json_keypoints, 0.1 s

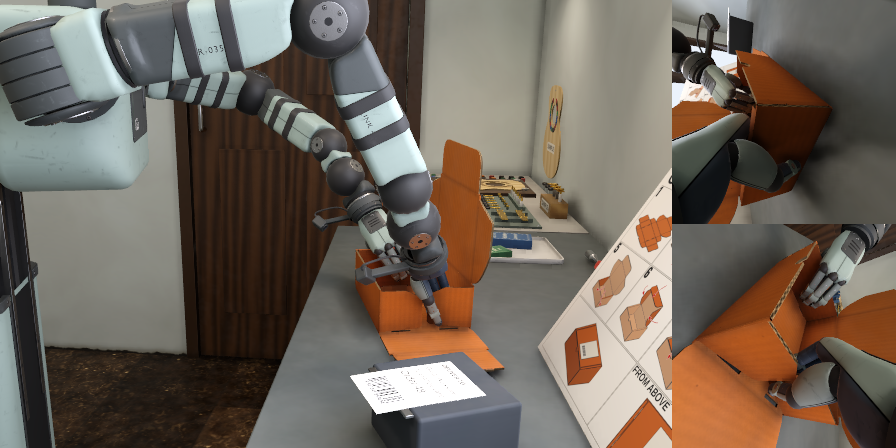R 550 -88 16, 30 -7 -95, 24 97 0, 0, tips 11 35 104, 17 44 105, 3 44 104, -10 43 101. L 534 97 22, 47 2 -88, -4 100 0, 4, tips 12 -32 102, 14 -48 103, 4 -49 104, -10 -51 101. Base. Camera 257 -956 390, 15 96 -25, 99 -16 1
{"right": {"points": [513.9, -79.3, 130.5, 547.9, -97.6, 16.4, 552.7, -78.2, 16.5], "thumb": [11.0, 34.6, 103.9], "index": [16.6, 44.0, 105.1], "middle": [2.6, 43.9, 104.2], "ring": [-10.4, 43.2, 101.4]}, "left": {"points": [478.0, 94.4, 127.9, 534.0, 108.8, 22.1, 534.9, 85.2, 22.0], "thumb": [12.0, -32.2, 102.2], "index": [13.9, -47.8, 103.0], "middle": [3.6, -49.0, 104.0], "ring": [-10.5, -50.8, 100.5]}, "base": [0.0, 0.0, 0.000]}

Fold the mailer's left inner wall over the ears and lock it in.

{"right": {"points": [513.9, -77.4, 125.2, 546.4, -95.6, 10.7, 551.1, -76.2, 10.7], "thumb": [17.8, 67.2, 85.0], "index": [16.3, 24.4, 94.5], "middle": [3.6, 36.8, 100.8], "ring": [-9.8, 39.8, 100.0]}, "left": {"points": [479.4, 97.0, 120.7, 534.4, 110.9, 14.5, 535.3, 90.4, 14.2], "thumb": [17.1, -59.3, 87.9], "index": [16.3, -33.1, 96.5], "middle": [4.2, -41.3, 99.8], "ring": [-10.4, -50.1, 100.3]}, "base": [7.3, 48.3, -0.068]}
